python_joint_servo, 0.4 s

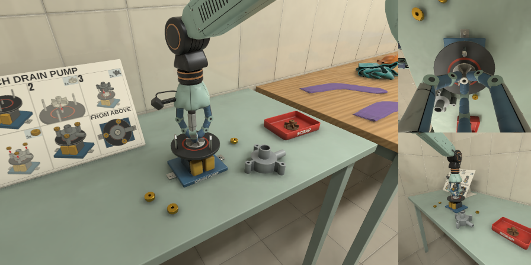R joints -32 27 80 -7 64 42, 465 286 110, 0 -1 -100, 99 -13 0, 11, tips 0 -14 145, 11 6 145, -12 6 145. Torso joints 155. Camera -51 311 422, 86 -6 -51, -10 -99 -5
arm.servo_j([-0.556, 0.466, 1.396, -0.121, 1.117, 0.729])
arm.gripper.move(0.011)
arm.move_thumb(0.000, -0.014, 0.145)
arm.move_index(0.011, 0.006, 0.145)
arm.move_middle(-0.012, 0.006, 0.145)
torso.move(0.155)

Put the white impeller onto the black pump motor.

arm.servo_j([-0.556, 0.470, 1.401, -0.122, 1.108, 0.730])
arm.gripper.move(0.017)
arm.move_thumb(0.000, -0.018, 0.145)
arm.move_index(0.015, 0.008, 0.145)
arm.move_middle(-0.016, 0.008, 0.145)
